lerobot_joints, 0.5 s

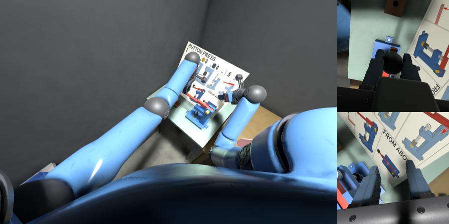R joints 38 10 132 22 -109 149, 471 -419 254, 61 -2 -79, 9 -99 10, 43. L joints -41 63 37 0 -100 82, 580 -216 222, 0 -1 -100, 65 -76 0, 31. Torso joints 744. Base. Camera 97 -12 800, 50 -9 -86, -17 -99 0
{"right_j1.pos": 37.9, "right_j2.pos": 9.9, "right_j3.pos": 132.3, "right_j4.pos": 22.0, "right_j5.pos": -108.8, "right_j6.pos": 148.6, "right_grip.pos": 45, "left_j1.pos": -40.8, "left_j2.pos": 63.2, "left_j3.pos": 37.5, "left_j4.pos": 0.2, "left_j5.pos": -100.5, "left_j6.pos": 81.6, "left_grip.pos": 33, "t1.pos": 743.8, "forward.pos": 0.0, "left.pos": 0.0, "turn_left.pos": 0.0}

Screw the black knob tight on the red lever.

{"right_j1.pos": 37.9, "right_j2.pos": 9.9, "right_j3.pos": 132.3, "right_j4.pos": 22.0, "right_j5.pos": -108.8, "right_j6.pos": 148.7, "right_grip.pos": 45, "left_j1.pos": -40.9, "left_j2.pos": 63.5, "left_j3.pos": 36.7, "left_j4.pos": 0.0, "left_j5.pos": -100.4, "left_j6.pos": 18.8, "left_grip.pos": 27, "t1.pos": 743.7, "forward.pos": 0.1, "left.pos": -0.1, "turn_left.pos": 0.0}
